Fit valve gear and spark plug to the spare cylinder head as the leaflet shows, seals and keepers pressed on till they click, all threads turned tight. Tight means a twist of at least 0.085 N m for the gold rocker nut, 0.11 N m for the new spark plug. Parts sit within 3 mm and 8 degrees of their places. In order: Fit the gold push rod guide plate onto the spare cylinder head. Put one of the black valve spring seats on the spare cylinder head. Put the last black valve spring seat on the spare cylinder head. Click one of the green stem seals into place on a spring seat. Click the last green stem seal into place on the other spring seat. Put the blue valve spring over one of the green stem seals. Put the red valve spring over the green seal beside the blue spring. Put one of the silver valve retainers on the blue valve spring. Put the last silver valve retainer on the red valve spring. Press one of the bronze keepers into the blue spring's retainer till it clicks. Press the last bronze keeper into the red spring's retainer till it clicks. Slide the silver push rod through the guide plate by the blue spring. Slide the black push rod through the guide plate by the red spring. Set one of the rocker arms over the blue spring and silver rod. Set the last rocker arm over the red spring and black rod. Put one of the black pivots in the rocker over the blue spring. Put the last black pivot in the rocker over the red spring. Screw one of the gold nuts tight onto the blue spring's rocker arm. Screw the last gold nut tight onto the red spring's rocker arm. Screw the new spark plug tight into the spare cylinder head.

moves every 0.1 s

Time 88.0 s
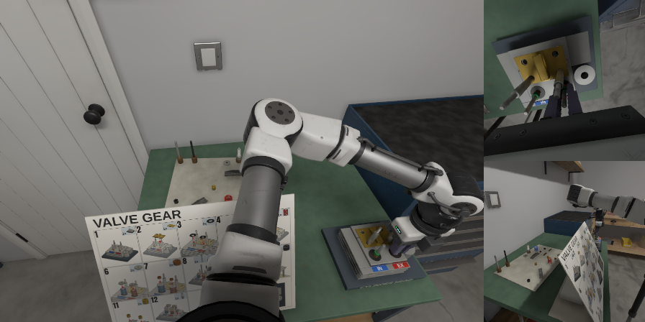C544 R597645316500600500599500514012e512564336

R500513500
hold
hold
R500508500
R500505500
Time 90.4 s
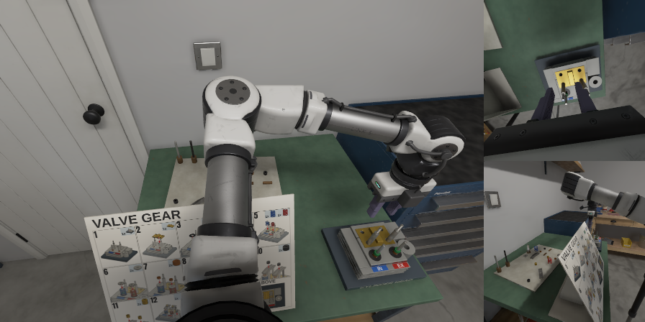C544 R581624332500600499599500514040e492553335

R462512540e465509499
R463512540e468509498
R462513540e471509497
R462513540e473508496
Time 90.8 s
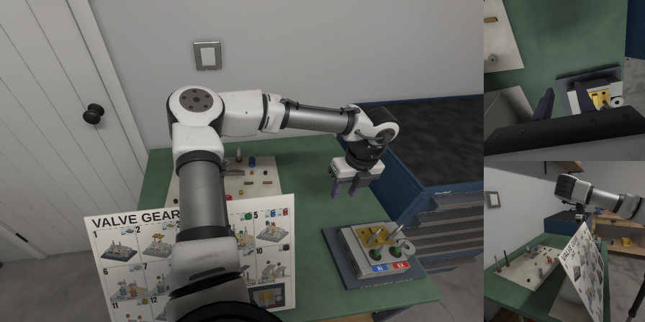C544 R565630350500600499599500514040e477557334

R462512539e474508495
R463512539e476509495
R463512539e480510496
R463512540e483509496
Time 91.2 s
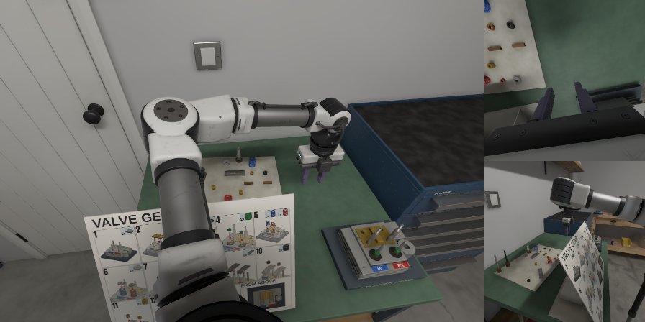C544 R549635367501600499599500514040e467561332

R462512540
R462512540
R462513539
R462512539e494510499
